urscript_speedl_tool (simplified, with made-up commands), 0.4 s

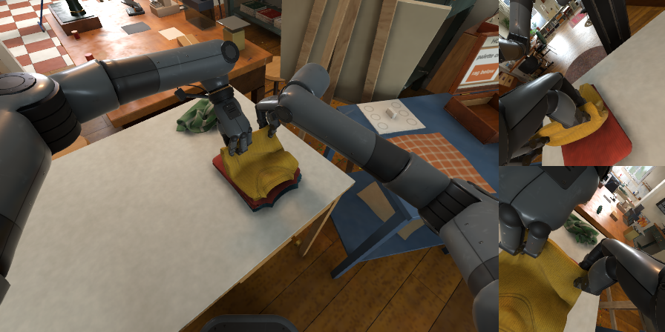R 52 479 510, 1 100 -2, -60 3 80, 6, tips 16 32 124, 24 53 126, 6 56 125, -13 47 121. L -46 477 431, -1 100 0, -61 0 79, 4, tips 16 -31 125, 24 -50 125, 6 -53 125, -13 -49 122. Base. Head 0 52. Camera 1353, 0 79 62, 100 0 0

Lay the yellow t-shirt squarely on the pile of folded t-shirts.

right: speedl(in_tool([-0.001, 0.040, 0.066, 0.00, 0.00, 0.00]), a=5)
right: rq_move(255)
right: set_thumb([0.000, 0.000, 0.000])
right: set_index([0.000, 0.000, 0.000])
right: set_middle([0.000, 0.000, 0.000])
right: set_ring([0.000, 0.000, 0.000])
left: speedl(in_tool([-0.001, 0.041, 0.067, 0.00, 0.00, 0.00]), a=5)
left: rq_move(255)
left: set_thumb([0.000, 0.000, 0.000])
left: set_index([0.000, 0.000, 0.000])
left: set_middle([0.000, 0.000, 0.000])
left: set_ring([0.000, 0.000, 0.000])
set_base([0.000, 0.000, 0.000])
set_head([0.00, 0.00])
